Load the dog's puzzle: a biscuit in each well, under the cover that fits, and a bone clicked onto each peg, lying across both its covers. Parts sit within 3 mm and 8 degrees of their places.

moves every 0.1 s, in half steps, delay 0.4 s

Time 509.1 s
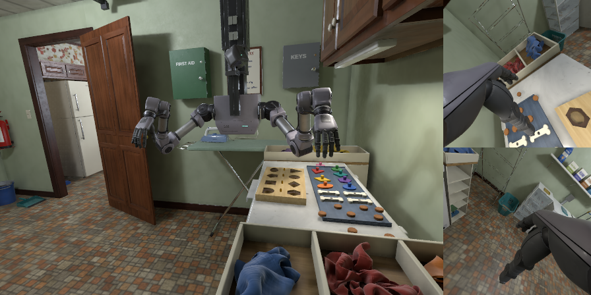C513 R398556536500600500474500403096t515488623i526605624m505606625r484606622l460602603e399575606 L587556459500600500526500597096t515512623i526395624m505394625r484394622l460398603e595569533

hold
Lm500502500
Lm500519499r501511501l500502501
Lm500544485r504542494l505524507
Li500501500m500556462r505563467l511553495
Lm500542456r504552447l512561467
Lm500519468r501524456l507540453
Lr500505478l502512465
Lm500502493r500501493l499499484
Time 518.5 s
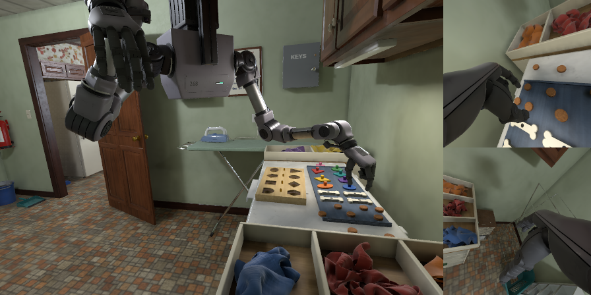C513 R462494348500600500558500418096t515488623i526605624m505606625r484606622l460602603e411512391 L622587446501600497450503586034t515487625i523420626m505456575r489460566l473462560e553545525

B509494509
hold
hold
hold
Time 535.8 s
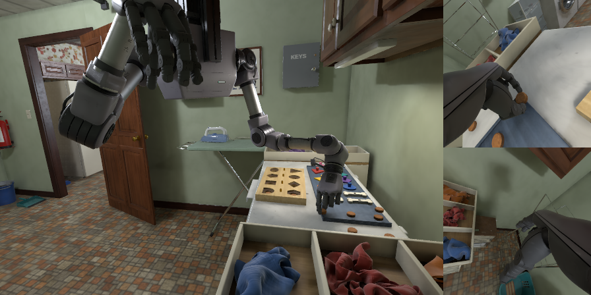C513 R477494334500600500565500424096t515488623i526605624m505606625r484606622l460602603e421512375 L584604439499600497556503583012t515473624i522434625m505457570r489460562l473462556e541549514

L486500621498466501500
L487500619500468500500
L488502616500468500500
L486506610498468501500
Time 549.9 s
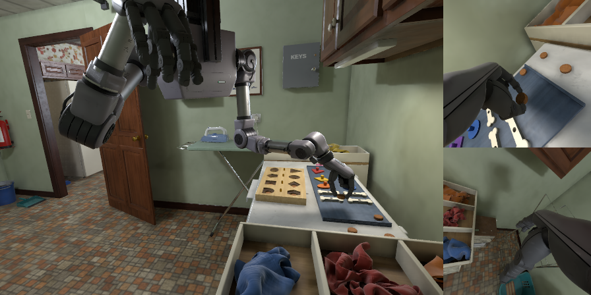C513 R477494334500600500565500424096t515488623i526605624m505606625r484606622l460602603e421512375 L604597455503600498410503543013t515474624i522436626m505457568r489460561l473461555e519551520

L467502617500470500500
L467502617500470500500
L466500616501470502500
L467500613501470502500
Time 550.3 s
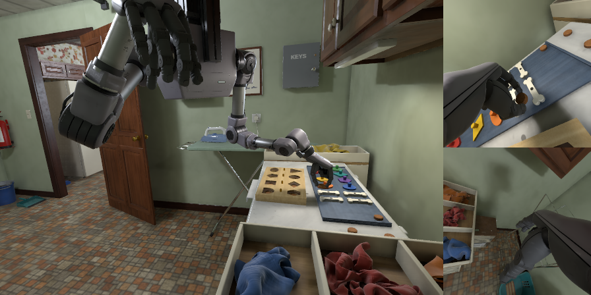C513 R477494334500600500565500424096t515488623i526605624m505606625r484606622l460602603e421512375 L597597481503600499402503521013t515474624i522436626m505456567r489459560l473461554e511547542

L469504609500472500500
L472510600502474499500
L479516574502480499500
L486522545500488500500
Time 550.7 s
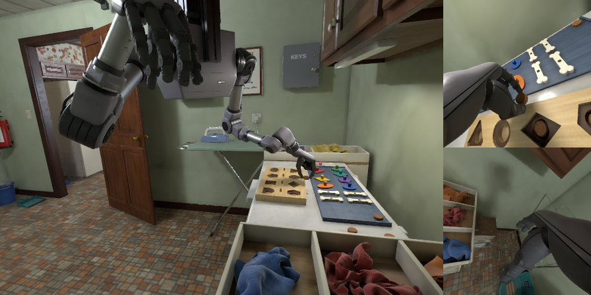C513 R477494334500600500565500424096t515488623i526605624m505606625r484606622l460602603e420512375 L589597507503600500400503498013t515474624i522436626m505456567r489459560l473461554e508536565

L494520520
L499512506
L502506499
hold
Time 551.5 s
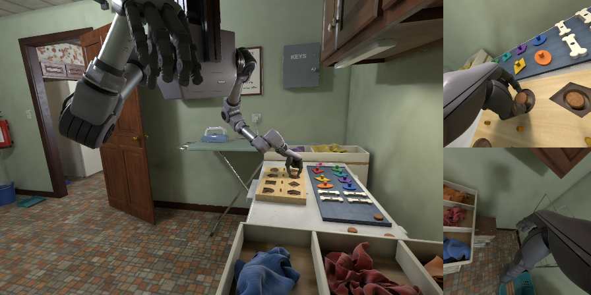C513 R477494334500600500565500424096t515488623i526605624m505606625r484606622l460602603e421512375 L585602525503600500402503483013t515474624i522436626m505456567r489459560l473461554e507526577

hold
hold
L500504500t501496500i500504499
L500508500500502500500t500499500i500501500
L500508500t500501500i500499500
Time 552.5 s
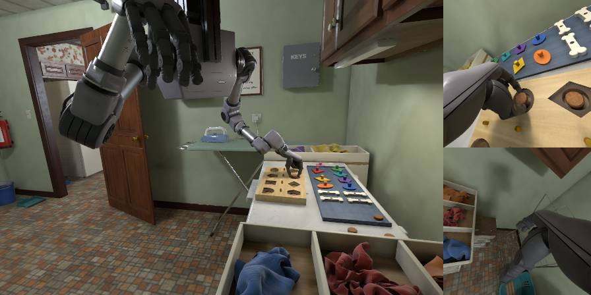C513 R477494334500600500565500424096t515488623i526605624m505606625r484606622l460602603e421512375 L584604524503600500402503483015t514475624i522435626m505456567r489459560l473461554e507527576

L504480492t500509500i501490500m500501504r500501504l500501503
L512472475501504502500m500501505r500501504l500501504
L530476440500510500500t500503500m500500505r500500503
L546484405500514500500m500500503r500500502l500500502
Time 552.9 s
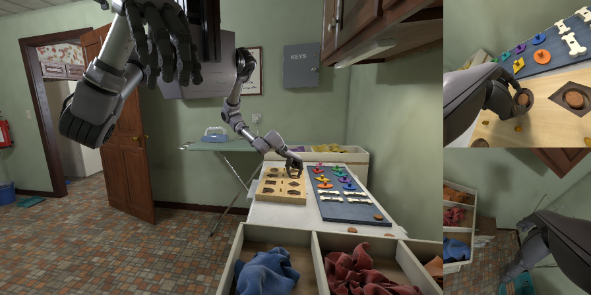C513 R477494334500600500565500424096t515488623i526605624m505606625r484606622l460602603e421512375 L584603524503600500402503483018t514477624i522433626m505456567r489459560l473461554e507526577

L552492389500516500500m500500502
L555498383500520500500r500500501
L556500382500520500500
L555500383500518500500
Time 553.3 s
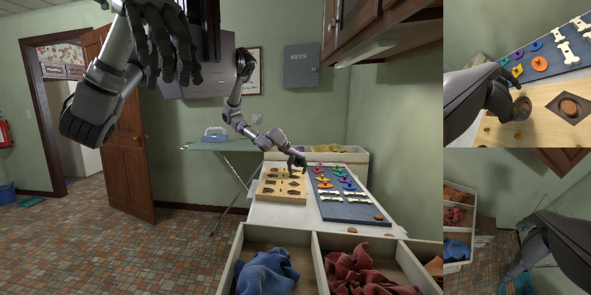C513 R477494334500600500565500424096t515488623i526605624m505606625r484606622l460602603e421512375 L589598515503600500401503488029t515484624i523424626m505457573r489460565l473462558e510534568

L556500384500518500500
L556500382500518500500
L554498386499518498500
L554498386499518498500
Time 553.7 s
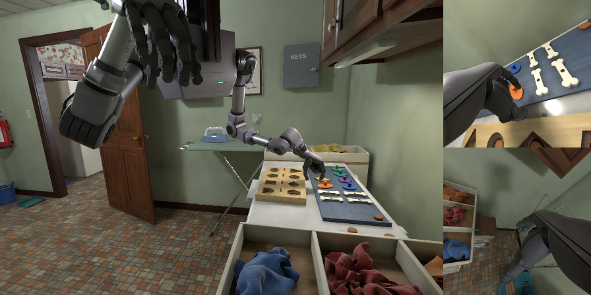C513 R477494334500600500565500424096t515488623i526605624m505606625r484606622l460602603e421512375 L601598489503600500400503502029t515484624i523424626m505457574r489460566l473462559e517547543

L555500387500518500500
L556500384500518500500
L554506386499518498500
L549514396497516499500
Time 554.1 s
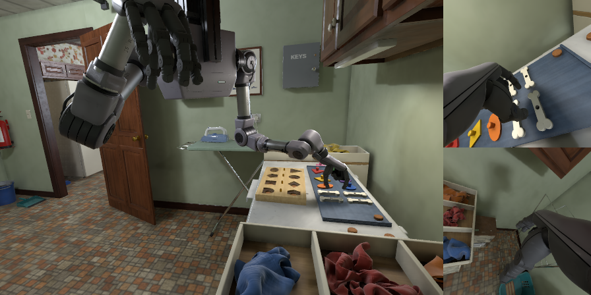C513 R477494334500600500565500424096t515488623i526605624m505606625r484606622l460602603e421512375 L613598463503600500401503516029t515484624i523424626m505457574r489460566l473462559e527551518

L535526426498512501500
L521534455499508498500
L506532484
L499520498
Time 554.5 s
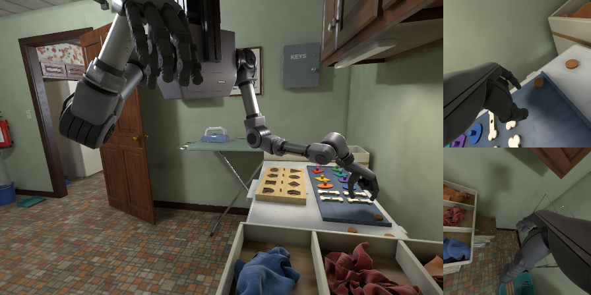C513 R477494334500600500565500424096t515488623i526605624m505606625r484606622l460602603e421512375 L625599438503600500404503529029t515484624i523424626m505457574r489460566l473462559e540546496

L499510503
hold
hold
hold
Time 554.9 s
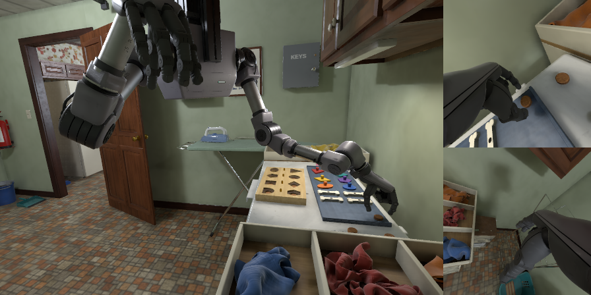C513 R477494334500600500565500424096t515488623i526605624m505606625r484606622l460602603e421512375 L629605429503600500406503534029t515484624i523424626m505457574r489460566l473462559e544543490

hold
L500506500t500496500i499505500
L501514502t500495500i499507500
L501516502t500495500
L500516500t500495500i499507500
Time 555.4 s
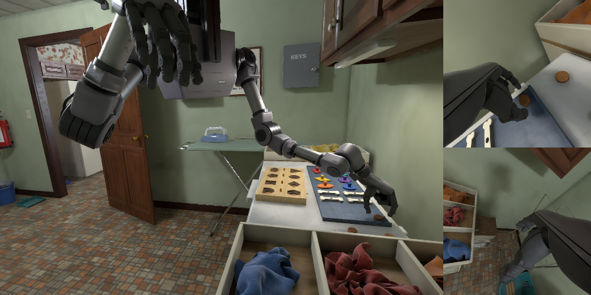C513 R477494334500600500565500424096t515488623i526605624m505606625r484606622l460602603e421512375 L629606429503600499406503534029t515484624i523424626m505457574r489460566l473462559e544543491

L500512500499500503500t500496500i499507500
L500506500t500496500i499507500
L500502500500500500500t500495500i499507499
Lt500495500i499508500
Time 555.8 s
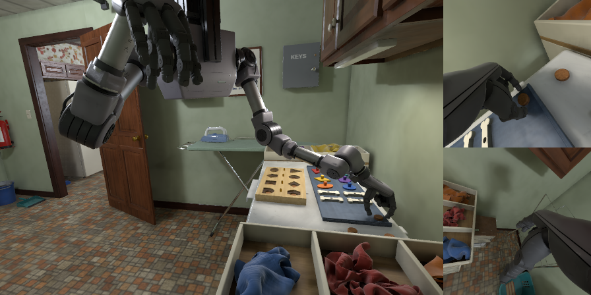C513 R477494334500600500565500424096t515488623i526605624m505606625r484606622l460602603e421512375 L629609429503600499406503534021t515479625i523430626m505457574r489460566l473462559e545543490

Lt501497499i500504499
Lt501494499i499506498m500500498r500500498l500500499
Lt501493498m500500497r500500497l500500497
L498500501t501494499m500500497
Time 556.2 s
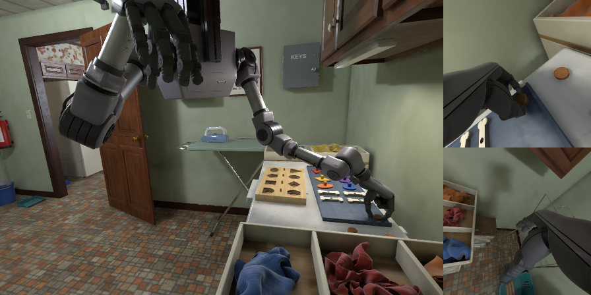C513 R477494334500600500565500424096t515488623i526605624m505606625r484606622l460602603e421512375 L629609429502600499406502534015t514477625i522437626m505457574r489460566l473462559e545543490

L498482501m500500497r500500497
L497462507500498500500m500500497r500500497l500499498
L480448532500492500500
L459446561500484500500
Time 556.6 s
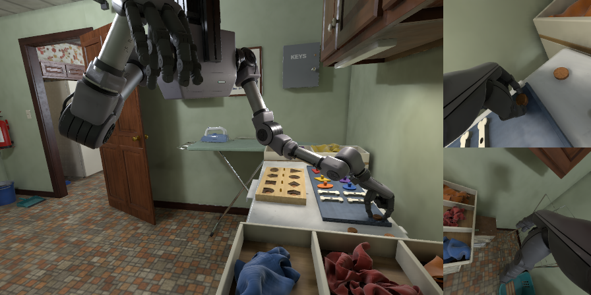C513 R477494334500600500565500424096t515488623i526605624m505606625r484606622l460602603e421512375 L629609429502600499406502534014t514476624i522438626m505457571r489460563l473462557e545543490

L439466586500478500500
L432486597500474500500
L426498606501472502500m500499499r500499499l500500499
L429500604501472502500
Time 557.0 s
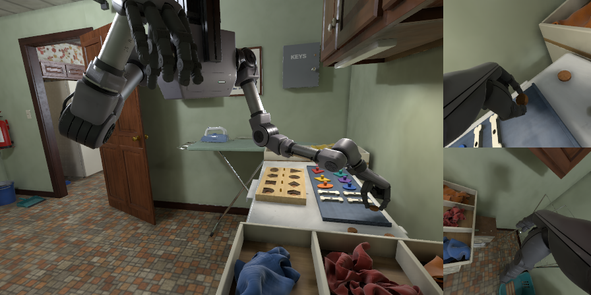C513 R477494334500600500565500424096t515488623i526605624m505606625r484606622l460602603e421512375 L624599436502600499404503528014t514476624i522438626m505457568r489460560l473461555e538547497

L429500604503472501500
L428502605503472501500
L424502607500470500500
L426502606500470500500
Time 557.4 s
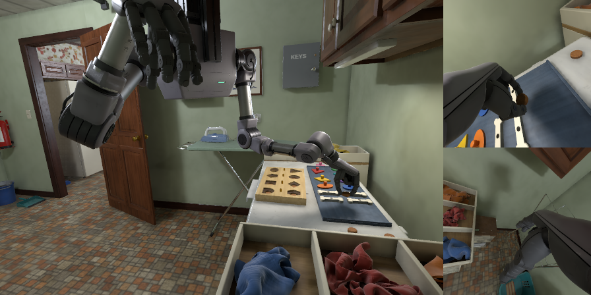C513 R477494334500600500565500424096t515488623i526605624m505606625r484606622l460602603e421512375 L609597458502600499400502508014t514476624i522438626m505456568r488459560l473461554e522551515

L428502605501472502500
L428500605501472502500
L430500601503472501500
L428502605502472499500
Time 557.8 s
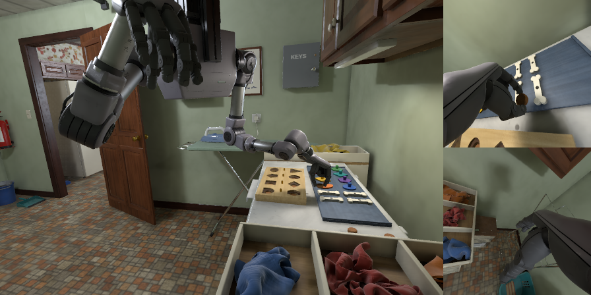C513 R477494334500600500565500424096t515488623i526605624m505606625r484606622l460602603e421512375 L593597481503600500401503486014t514476624i522438626m505456567r488459559l473461554e505549532

L429502604500474500500
L429500604501472502500
L431502598503472501500
L435508593502474499500
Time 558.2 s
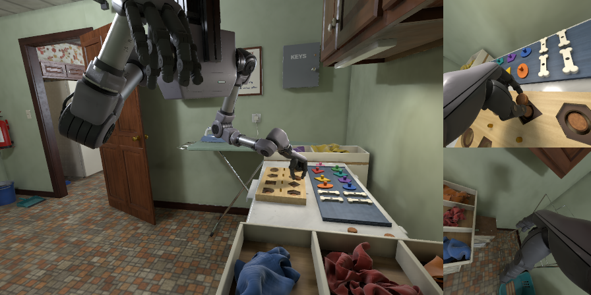C513 R477494334500600500565500424096t515488623i526605624m505606625r484606622l460602603e421512375 L577597505503600501406503465014t514476624i522438626m505456567r488459559l473461554e491540548

L451516571500482500500
L471520543500490500500
L486518519500494500500
L494516506
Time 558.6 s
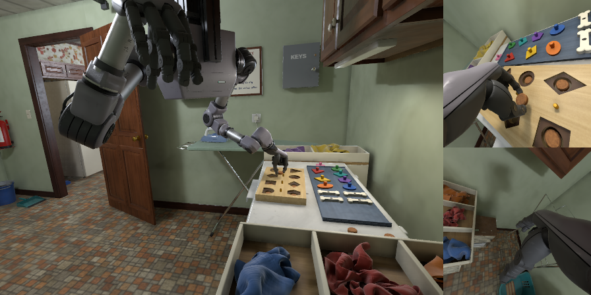C513 R477494334500600500565500424096t515488623i526605624m505606625r484606622l460602603e421512375 L562598527502600502415503447014t514476624i522438626m505456567r488459559l473461554e480526563

hold
L502502499
hold
hold
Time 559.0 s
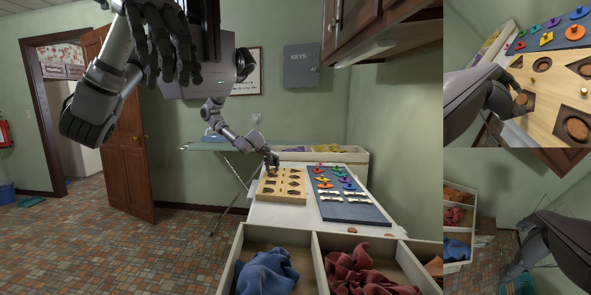C513 R477494334500600500565500424096t515488623i526605624m505606625r484606622l460602603e421512375 L558602533503600501418503442014t514476624i522438626m505456567r488459559l473461554e479522566

hold
L501504502t501497499i500503499
L503508505t500499500i500501500
L504508502t500501500i500499500
hold
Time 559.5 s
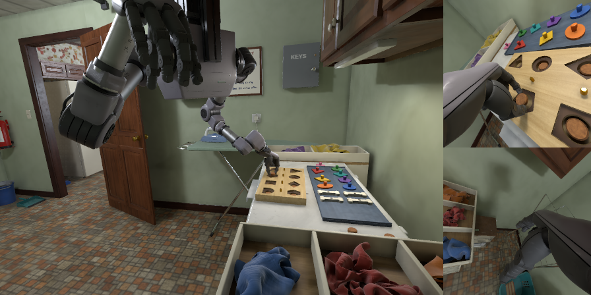C513 R477494334500600500565500424096t515488623i526605624m505606625r484606622l460602603e421512375 L558602533502600501418503442014t514476624i522438626m505456567r488459559l473461554e479523566

L500500500t500501500i500499500
Lt500502500i500499500
L500496500t500505500i500495500
L501492497t501507500i501489500m500501503r500501503l500501503
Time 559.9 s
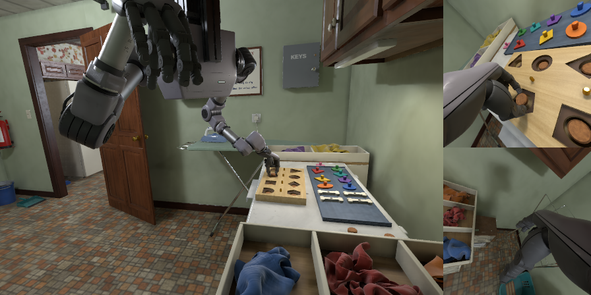C513 R477494334500600500565500424096t515488623i526605624m505606625r484606622l460602603e421512375 L559604533502600501418503443016t514478625i522437626m505456567r488459559l473461554e480523567

L504480492501504502500t501508500i501488500m500501505r500501505l500501504
L510472479501510502500t501505500i501491499m500501505r500501505l500501504
L527476446500522500500t500501500m500500504r500500504l500500503
L542486415500534500500t500499500
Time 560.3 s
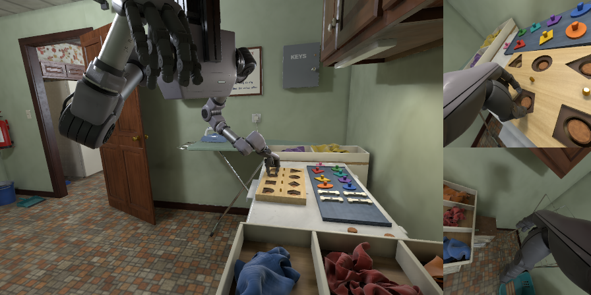C513 R477494334500600500565500424096t515488623i526605624m505606625r484606622l460602603e421512375 L559603533502600501418503442023t514482625i522432626m505456568r488459560l473461554e480523567

L554494393500542500500t500498500l500500501
L557498386500546500500t500498500
L557500386498548501500
L555500387498548501500
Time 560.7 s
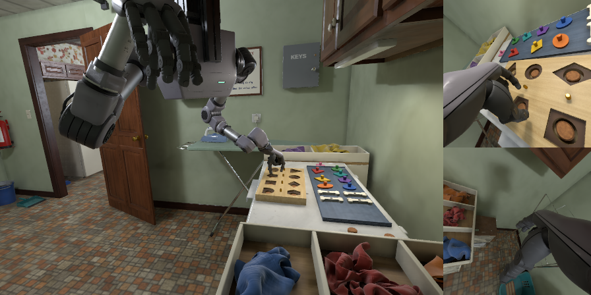C513 R477494334500600500565500424096t515488623i526605624m505606625r484606622l460602603e421512375 L564598522502600502410502456031t515486625i523423625m505457574r489460566l473462559e481528561

L558500385498548501500
L557500386500546500500
L557500386500546500500
L555500387498548501500
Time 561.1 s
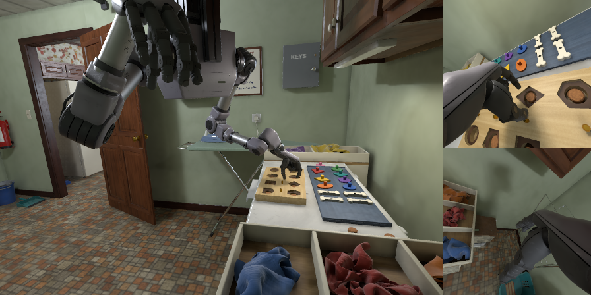C513 R477494334500600500565500424096t515488623i526605624m505606625r484606622l460602603e421512375 L577598496502600501400502491029t515484625i523423625m505457574r489460566l473462559e489540546

L558498388497548499500
L558500388497546499500
L558500385498548501500
L558500385500548500500
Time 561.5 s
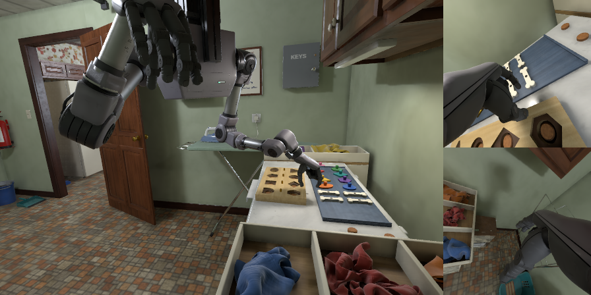C513 R477494334500600500565500424096t515488623i526605624m505606625r484606622l460602603e421512375 L589598471501600500404501527029t515484625i523423625m505457574r489460566l473462559e503548530

L558500385500548500500
L555502387497546499500
L558500385497548499500
L555502387498548501500
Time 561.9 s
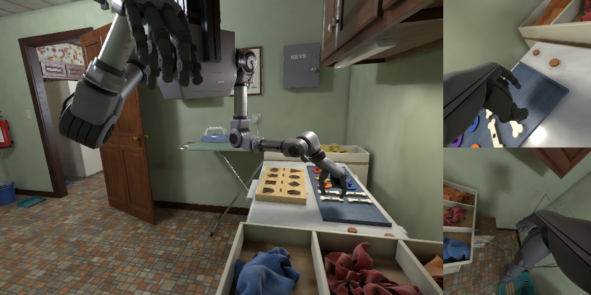C513 R477494334500600500565500424096t515488623i526605624m505606625r484606622l460602603e421512375 L602598445501600499420501560029t515484625i523423625m505457574r489460566l473462559e521551513

L553512395500544500500
L548526406499538498500
L533538433497526499500
L517546467498514501500
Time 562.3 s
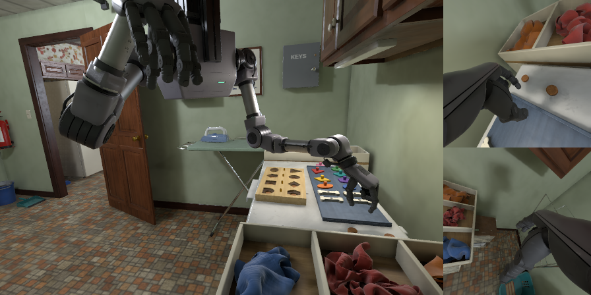C513 R477494334500600500565500424096t515488623i526605624m505606625r484606622l460602603e421512375 L614598419501600498446502584029t515484625i523423625m505457574r489460566l473462559e541545494

L504542492500506500500
L500524500
L498512501
hold
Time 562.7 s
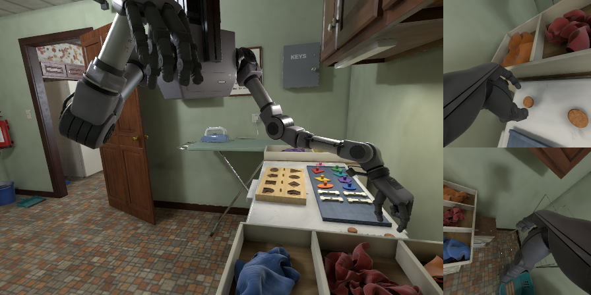C513 R477494334500600500565500424096t515488623i526605624m505606625r484606622l460602603e421512375 L622605404500600498465502594029t515484625i523423625m505457574r489460566l473462559e556533478

L498502501
hold
hold
hold
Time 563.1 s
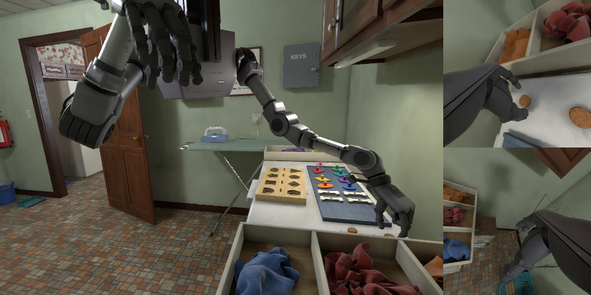C513 R477494334500600500565500424096t515488623i526605624m505606625r484606622l460602603e421512375 L622608404501600497466503594029t515484625i523423625m505457574r489460566l473462559e558531477

L501506502t500497500i500503500
L499514503t500495500i500504500
L499516503i500504500
L500516500t500495500i500504500
L502510499t500496500i500504500
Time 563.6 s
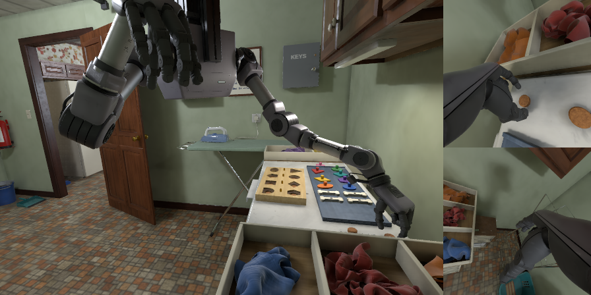C513 R477494334500600500565500424096t515488623i526605624m505606625r484606622l460602603e421512375 L622609404501600497466503594028t515484625i523423625m505457574r489460566l473462559e558531476

L502504499t500496500i500504500
L498504501t500495500i500504500
Li500504500
Lt500494499i500504500
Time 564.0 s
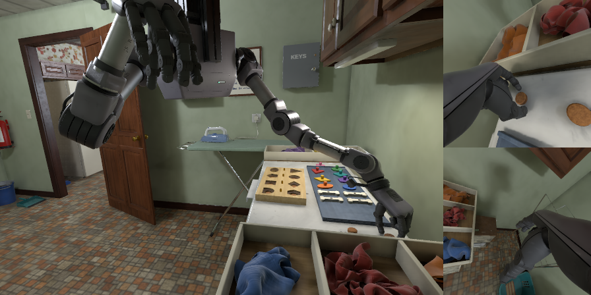C513 R477494334500600500565500424096t515488623i526605624m505606625r484606622l460602603e421512375 L622612404501600497466503594020t515478625i523429625m505457574r489460566l473462559e559530475

Lt500494499i500504500
Li500504500
Lt500498500i500502500
Lt501495499i500504499m500500498r500500498l500500498
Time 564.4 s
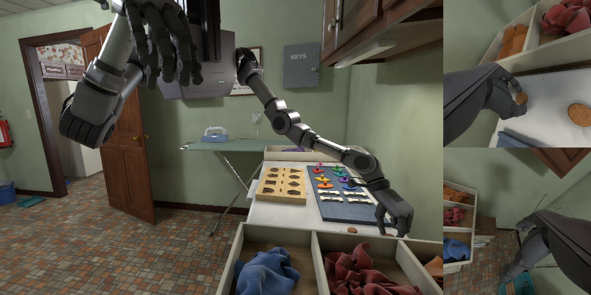C513 R477494334500600500565500424096t515488623i526605624m505606625r484606622l460602603e421512375 L622612404501600498466503594015t515475625i522434625m505457574r489460566l473462559e559529475

L498500501m500500497r500500497
L498484501t501493499i500505499m500500497l500500497
L498462504500498500500m500500497r500500497
L495444522500490500500t500494499m500500497r500500497l500500498
L490436547500480500500m500500497l500499498
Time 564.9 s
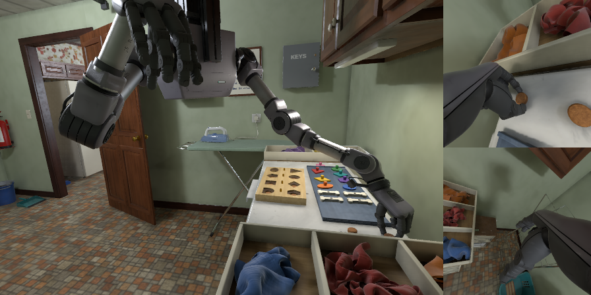C513 R477494334500600500565500424096t515488623i526605624m505606625r484606622l460602603e421512375 L622612404501600498466503594013t515474624i522435626m505457572r489460564l473462558e559530475

L482454579500468500500r500499498
L477476606501456502500
L474494620501450502500
L475498622501448502500
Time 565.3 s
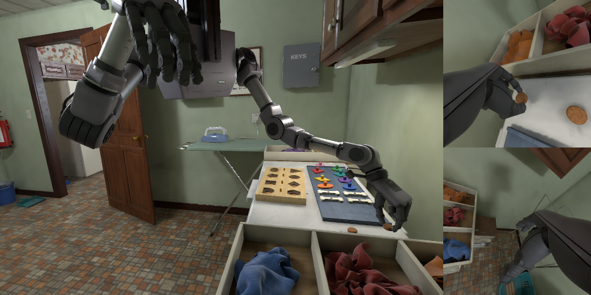C513 R477494334500600500565500424096t515488623i526605624m505606625r484606622l460602603e421512375 L621601409501600498459503591012t514473624i522435626m505456569r489460561l473462555e551538484

L475502622501448502500
L474502625501448502500
L473502626503448501500
L474502620502450499500
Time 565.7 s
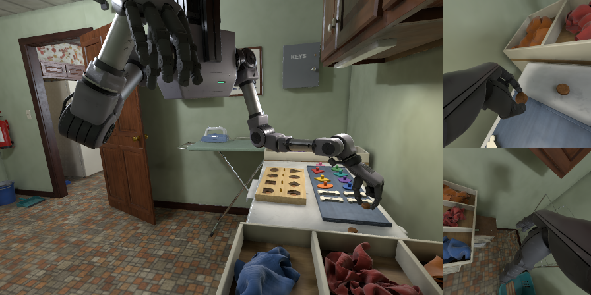C513 R477494334500600500565500424096t515488623i526605624m505606625r484606622l460602603e421512375 L615597434501600498429502571012t514473624i522435626m505457568r488459560l473461554e537549505

L474502620502448499500
L476502624503448501500t502495499
L475502622501448502500
L474502620500448500500
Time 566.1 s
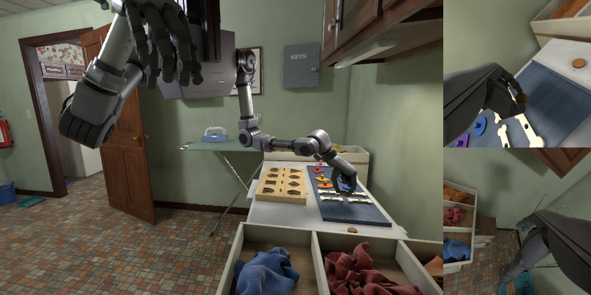C513 R477494334500600500565500424096t515488623i526605624m505606625r484606622l460602603e420512375 L610597461501600499408502538012t514473624i522435626m505457568r488459560l473461554e525551525

L474502620502450499500
L475502622503450501500
L475502622503450501500
L474502625503448501500
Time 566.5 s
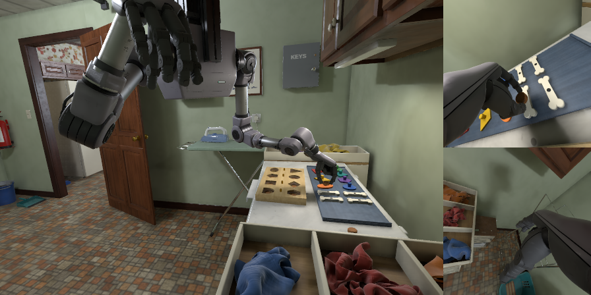C513 R477494334500600500565500424096t515488623i526605624m505606625r484606622l460602603e420512375 L604597488501600499400501499012t515473624i522435626m505457568r488459560l473461554e519547545

L474502625503446501500
L475500622502448499500
L475504615502452499500
L478508605502456499500
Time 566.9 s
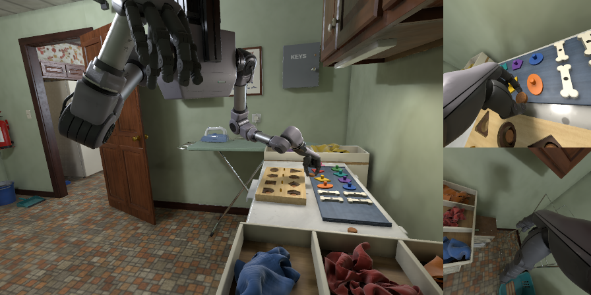C513 R477494334500600500565500424096t515488623i526605624m505606625r484606622l460602603e420512375 L598597515502600501408502461012t515473624i522435626m505457568r488459560l473461554e519537565

L485514579500466500500
L489520555501476502500
L495520525
L497516507
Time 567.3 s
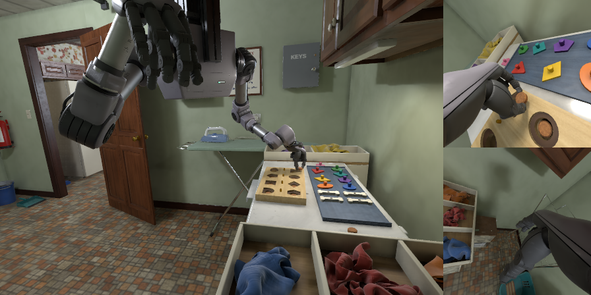C513 R477494334500600500565500424096t515488623i526605624m505606625r484606622l460602603e420512375 L593598540502600501428503431012t515473624i522435626m505457568r488459560l473461554e524523581

L500508500502498499500
hold
L500502500
hold
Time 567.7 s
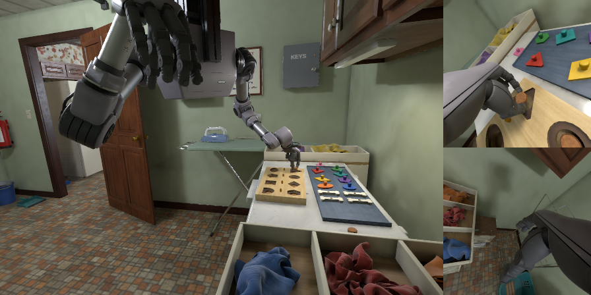C513 R477494334500600500565500424096t515488623i526605624m505606625r484606622l460602603e421512375 L592602548502600502435503424012t515473624i522435626m505457568r488459560l473461554e525521584

L500500500
hold
hold
L499504498t501496499
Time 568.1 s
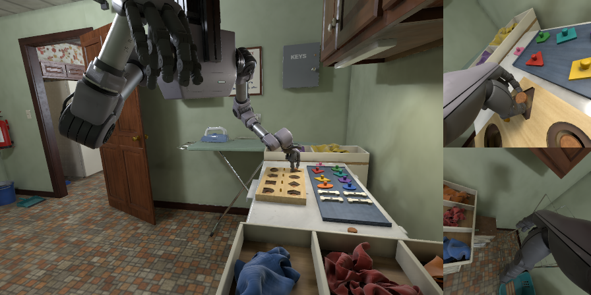C513 R477494334500600500565500424096t515488623i526605624m505606625r484606622l460602603e421512375 L592602548502600503436503423012t515473624i522435626m505457568r488459560l473461554e524522583

L497506499t500498500i500502500
L497506499t500501500i500499500
hold
L502500499498502501500t500501500i500499500
Lt500501500i500499500
L500496500500500500500t500502500i500498500
